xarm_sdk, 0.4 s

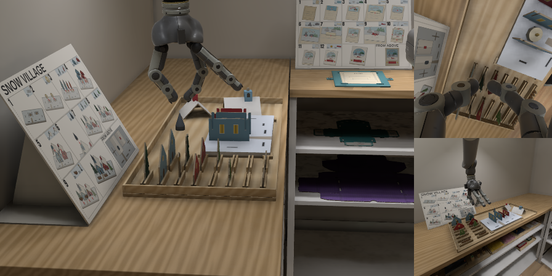R 689 84 165, -2 -1 -100, -97 -26 2, 12, tips 0 -18 176, 30 123 158, 0 17 178, -30 125 157. Base. Camera 524 1552 531, 7 -95 -31, -100 -7 -2
arm.set_servo_cartesian([689.2, 84.3, 165.0, 178.9, -0.1, -74.9])
arm.set_gripper_position(66)
arm.move_thumb(0.0, -18.5, 175.6)
arm.move_index(30.3, 123.2, 158.4)
arm.move_middle(0.0, 16.8, 177.9)
arm.move_ring(-30.3, 124.7, 157.0)
base.move(0.0, 0.0, 0.0)

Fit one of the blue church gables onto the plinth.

arm.set_servo_cartesian([706.6, 132.3, 136.6, 180.0, -0.2, -90.9])
arm.set_gripper_position(68)
arm.move_thumb(0.0, -17.9, 175.2)
arm.move_index(30.3, 124.6, 157.5)
arm.move_middle(0.0, 16.3, 178.1)
arm.move_ring(-30.3, 124.5, 157.7)
